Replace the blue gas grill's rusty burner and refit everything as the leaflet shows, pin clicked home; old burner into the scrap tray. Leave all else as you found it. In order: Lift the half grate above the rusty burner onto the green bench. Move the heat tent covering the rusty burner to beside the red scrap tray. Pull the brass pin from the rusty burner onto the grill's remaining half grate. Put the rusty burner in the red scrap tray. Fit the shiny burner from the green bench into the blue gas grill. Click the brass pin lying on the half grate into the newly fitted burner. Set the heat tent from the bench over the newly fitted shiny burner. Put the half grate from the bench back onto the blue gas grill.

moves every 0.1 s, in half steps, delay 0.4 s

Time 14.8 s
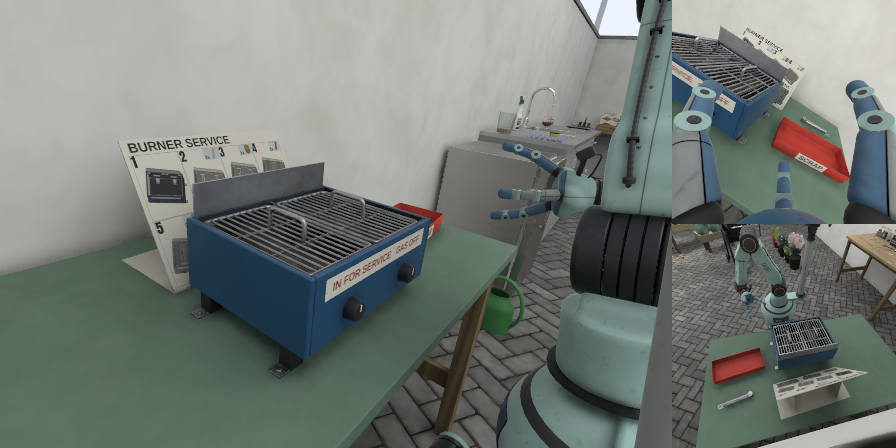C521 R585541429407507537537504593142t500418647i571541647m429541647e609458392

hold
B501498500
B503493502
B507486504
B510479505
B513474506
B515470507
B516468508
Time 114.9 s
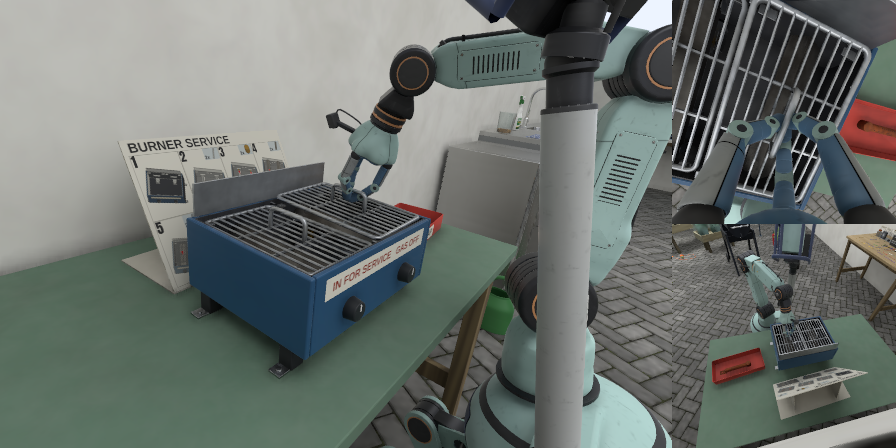C521 R510553428469593520571509570000t500495646i504502646m495503647e614486398

R500508500
R500506500
R500506500
hold
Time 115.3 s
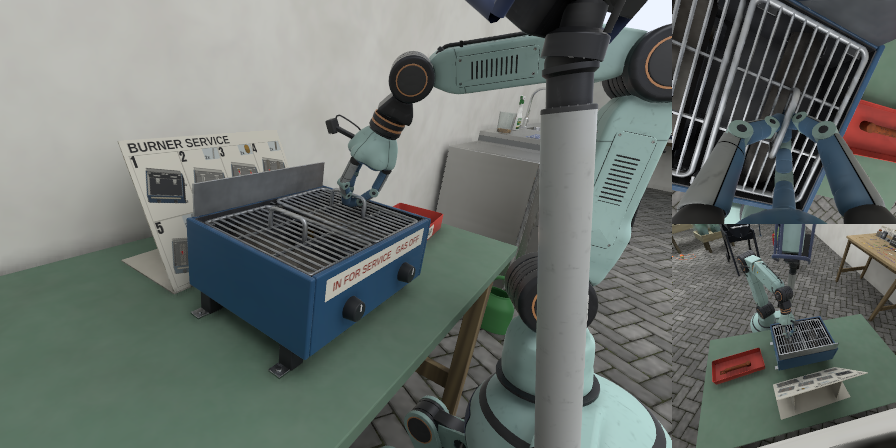C521 R510555428469593520571509569000t500495646i504502646m495503647e613486398

hold
R500500500
hold
hold
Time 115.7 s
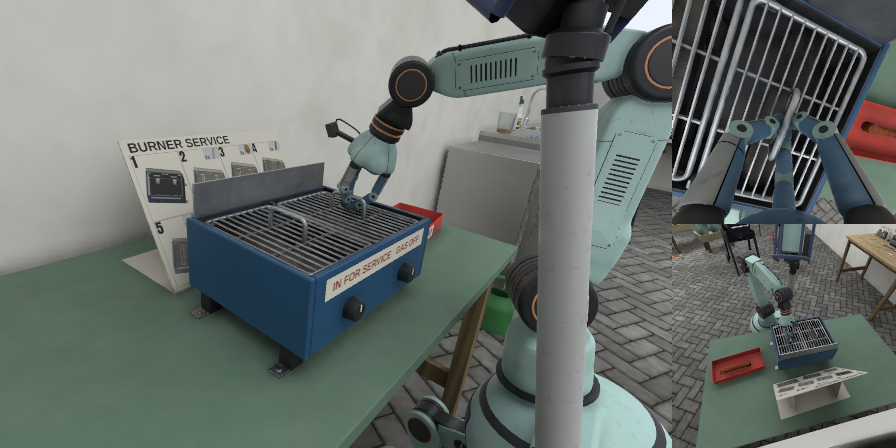C521 R510557428469593520571509569000t500495646i505503646m495503647e613486398

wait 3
Rt500524482i469483470m531481469
Rt500511490i483491484m517489483
Rt500491498i504504497m495501496
Rt500482501i516510501m484508500
Rt500483502m484508502
Rm488507503
Rt500497501
Ri501500500
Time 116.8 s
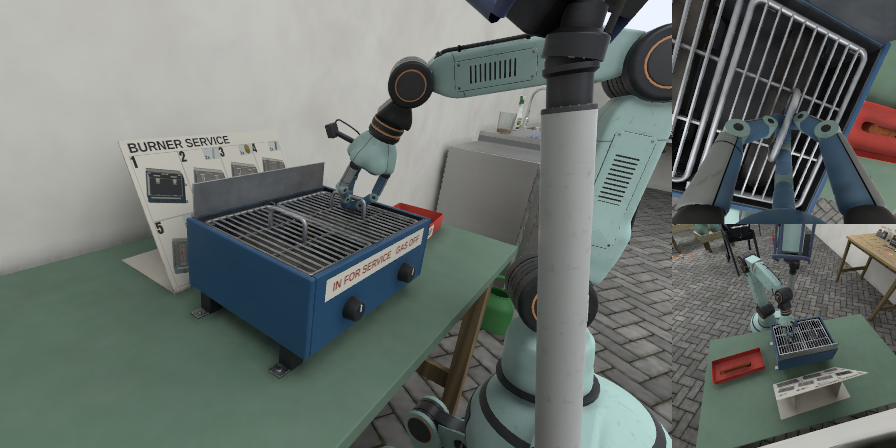C521 R510557428469593520571509569000t500492644i506503644m494503645e613486398

Rm500501501
Rt500501500
R503494501t500496500i504502500m496504501
R506480501m495505501
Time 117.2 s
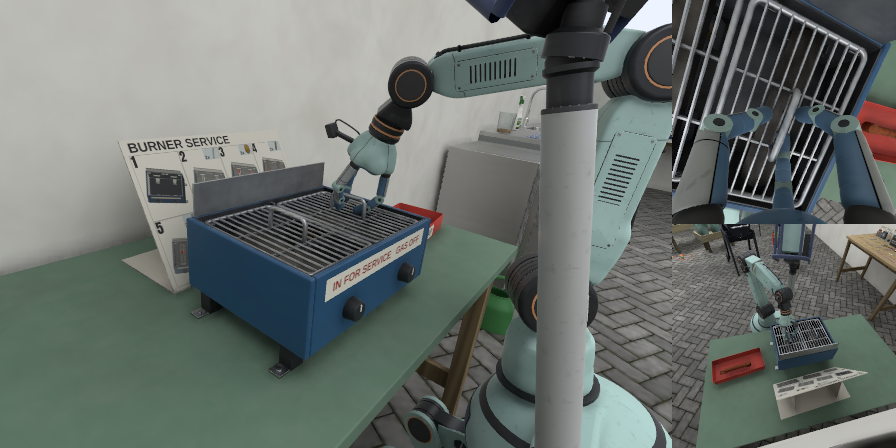C521 R510557428469593520571509569031t500476647i520512647m480510646e613486398

R508462497t500491500i508504500m491506500
R508442495t500488500i510506500m489506500
R510428493
R509416492
R507412493
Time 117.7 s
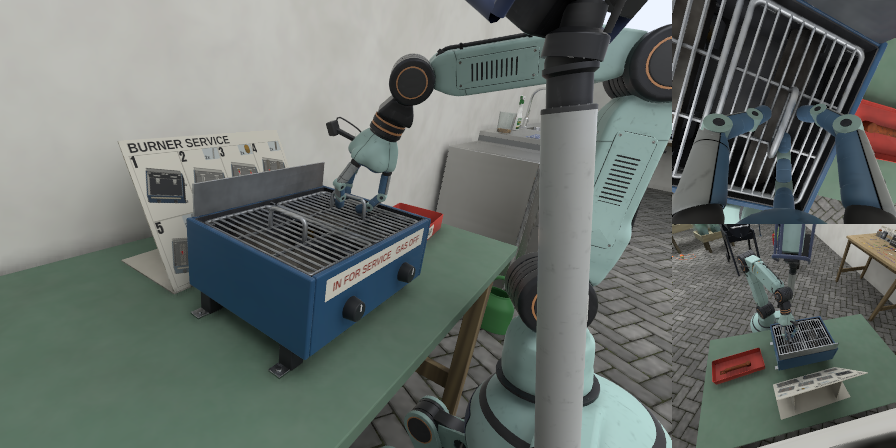C521 R511555428469593520571509569036t500474647i523513647m478513647e614486398

R507414493i501500500
R507422493
R506440494
R502462496
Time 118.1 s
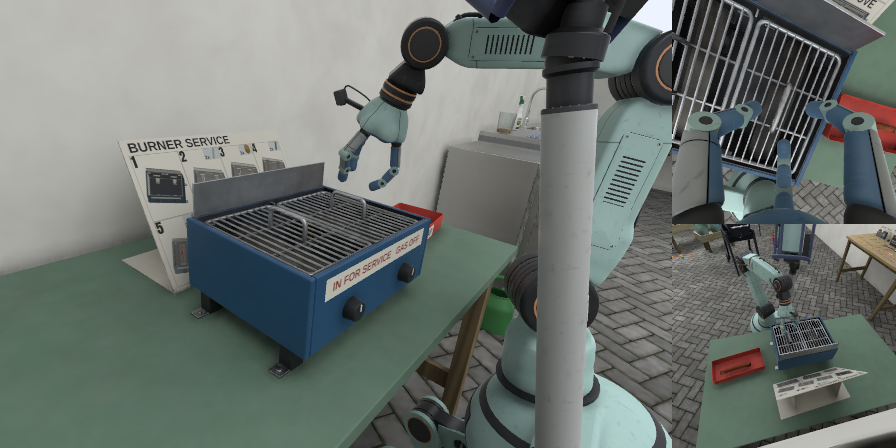C521 R513539427469593520571509570059t500462647i532519647m468519647e617487399

R500482500
R500496500
hold
hold
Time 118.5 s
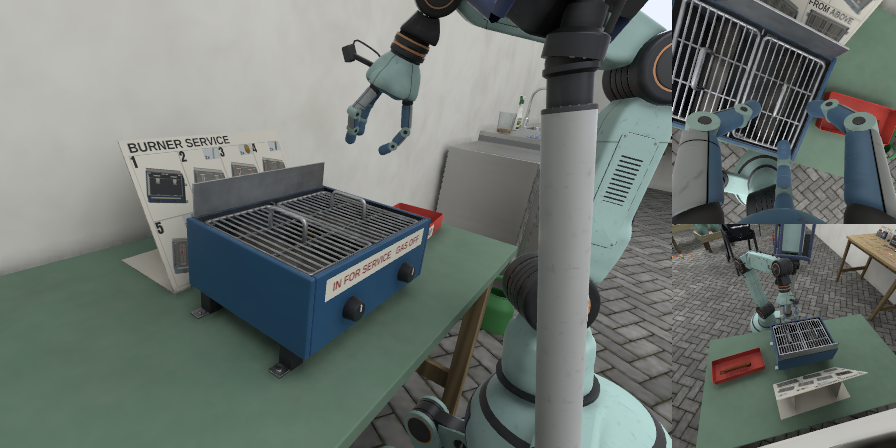C521 R515523425469593519571509570060t500462647i533519647m467519647e617487402

hold
hold
hold
R498500501
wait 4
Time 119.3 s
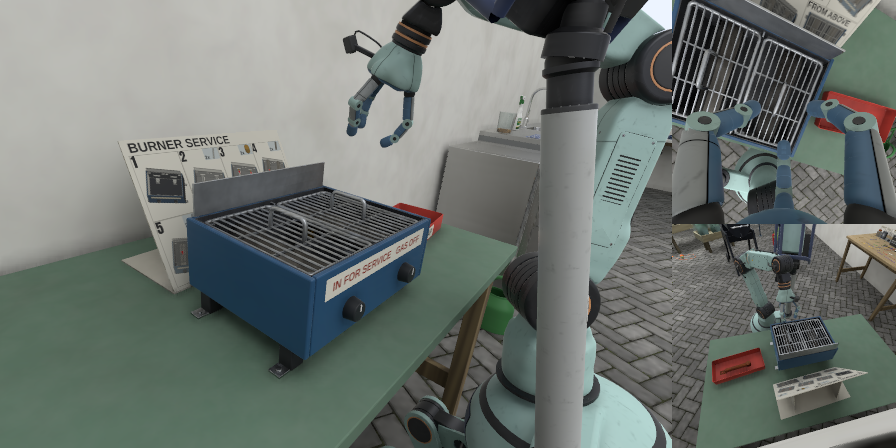C521 R515520425469593519571509570060t500462647i533519647m467519647e616487403

hold
hold
hold
hold
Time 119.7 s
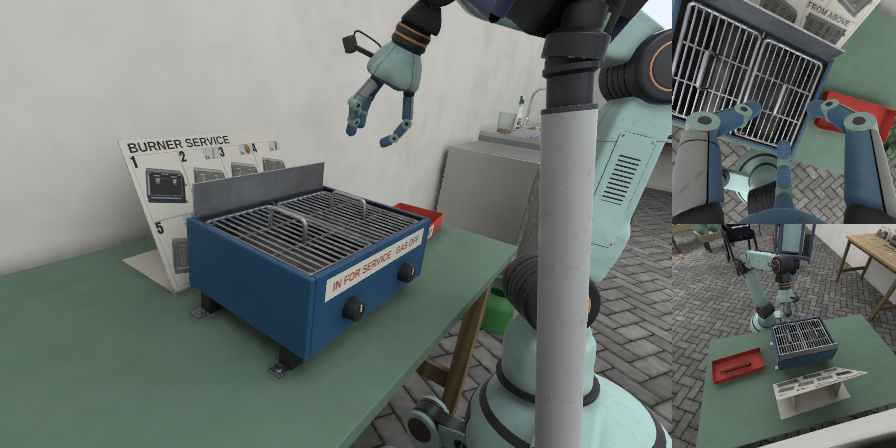C521 R515520425469593519571509570060t500462647i533519647m467519647e616487403

hold
hold
hold
hold
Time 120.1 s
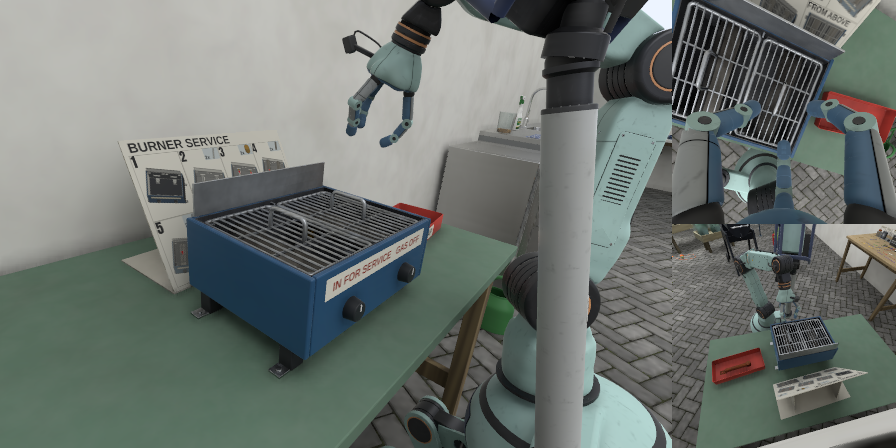C521 R515520425469593519571509570060t500462647i533519647m467519647e616487403

done
